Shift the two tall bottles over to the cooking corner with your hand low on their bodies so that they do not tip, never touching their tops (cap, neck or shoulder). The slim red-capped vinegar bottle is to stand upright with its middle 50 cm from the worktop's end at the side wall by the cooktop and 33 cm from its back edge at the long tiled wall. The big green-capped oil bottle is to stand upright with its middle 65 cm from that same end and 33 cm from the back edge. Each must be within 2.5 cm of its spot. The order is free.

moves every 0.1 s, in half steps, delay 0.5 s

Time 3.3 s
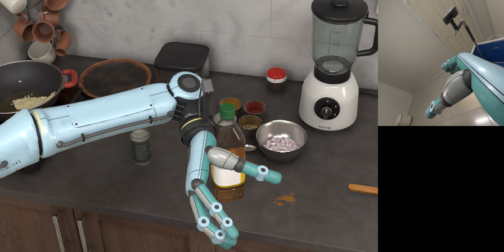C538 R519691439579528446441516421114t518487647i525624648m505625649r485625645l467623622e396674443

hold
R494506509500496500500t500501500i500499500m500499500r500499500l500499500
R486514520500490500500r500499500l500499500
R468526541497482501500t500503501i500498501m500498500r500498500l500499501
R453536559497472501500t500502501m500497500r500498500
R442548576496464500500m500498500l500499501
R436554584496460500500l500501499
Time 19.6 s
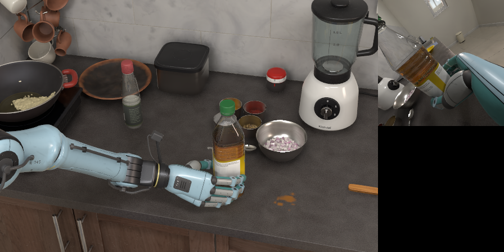C538 R512771548567538564569500427073t515511648i524602649m504601649r485597645l467600630e401683467

R474492533500494500500
R461490549500492500500
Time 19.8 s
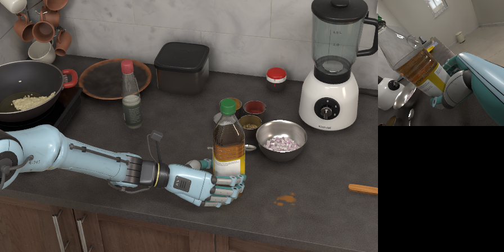C538 R512770548567538564569500427073t516511648i524602649m504601649r485597645l467600630e400683466

R449490568501490498500
R440488579501486498500
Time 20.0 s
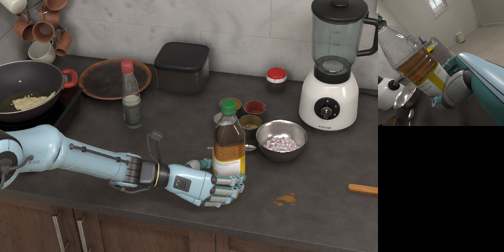C538 R512770548567538564569500427073t517511648i524602649m504601649r485597645l467600630e400683466

R435488588500484500500
R432486594500484500500
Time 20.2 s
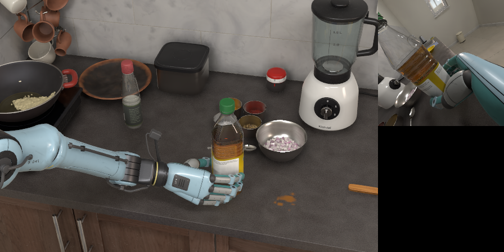C538 R511770549567538564569500428072t517511648i524602649m504601649r485597645l467600630e400683467

R435486597500484500500
R438490600500484500500
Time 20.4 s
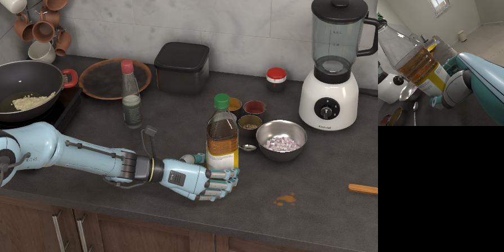C538 R507769554565538566571500430072t517511648i524602649m504601649r485597645l467600630e399683467

R446492603502482501500
R453496606502482501500
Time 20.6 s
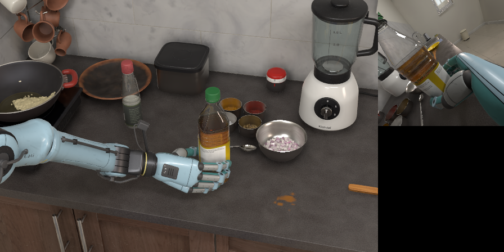C538 R502769561563538568574500432072t517511648i524602649m504601649r485597645l467600630e398683469

R461500609500482500500
R471502611501484498500
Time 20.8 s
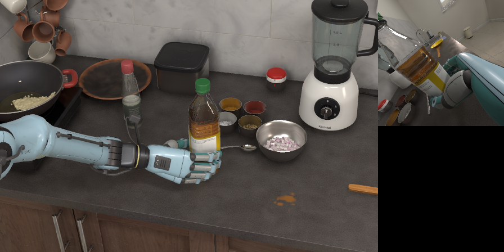C538 R496768570560538571577500436072t517511648i524602649m504601649r485597645l467600630e396684472

R478502608501484498500
R484504599503486499500
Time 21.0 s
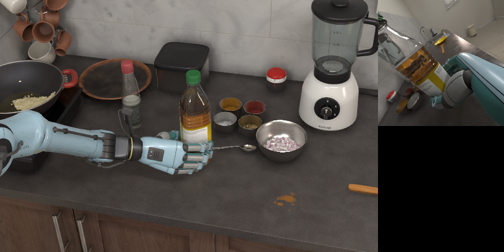C538 R491767579556538573580500439072t517511648i524602649m504601649r485597645l467600630e395684475

R489508582502488501500
R493512560500492500500
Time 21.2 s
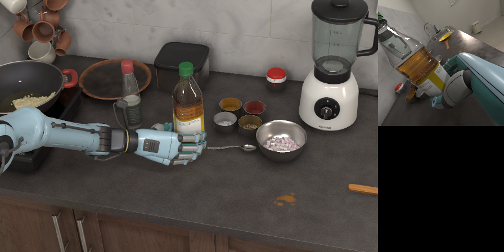C538 R487767588552538576583500444072t517511648i524602649m504601649r485597645l467600630e394686478

R497516540500494500500
R497516523
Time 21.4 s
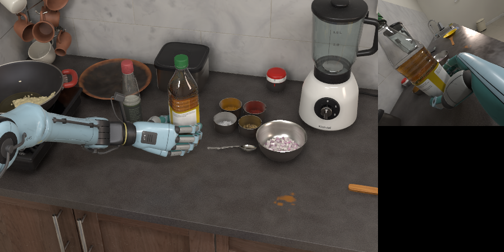C538 R484768598549538579585500447072t517511648i524602649m504601649r485597645l467600630e394688483

R500514511
hold
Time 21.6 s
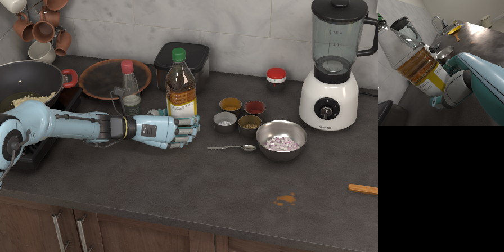C538 R482769607546538581587500451072t517511648i524602649m504601649r485597645l467600630e395691489

Rt506526497
hold
